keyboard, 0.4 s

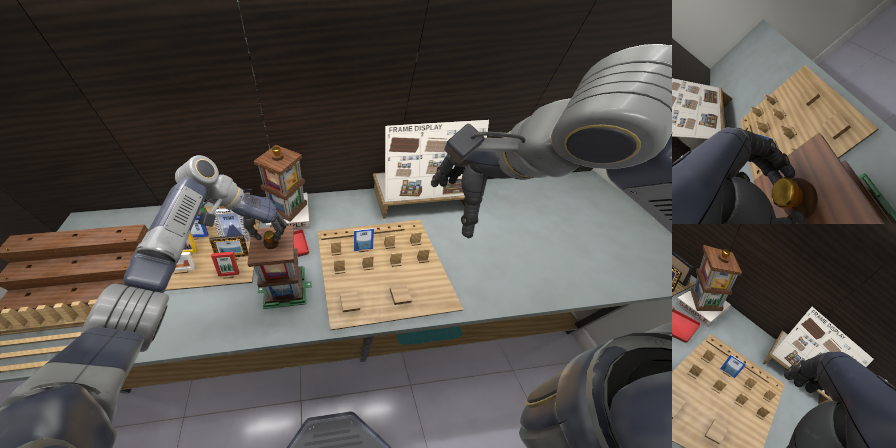R 193 303 313, 0 100 0, -12 0 99, 96, tips 15 -12 123, 21 106 124, 4 106 125, -13 107 122, -28 104 102. L -192 566 455, -1 100 0, -99 -1 -11, 32, tips 15 -24 124, 24 -71 125, 6 -72 126, -10 -40 65, -21 -39 58. Base. Head -7 48. Camera 870, 0 75 66, 100 0 0

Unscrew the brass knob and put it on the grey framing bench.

R> d1 L> f2 e18 x9 thumb 0 -8 -2 index 0 5 0 middle 0 4 -1 ring 0 0 -1
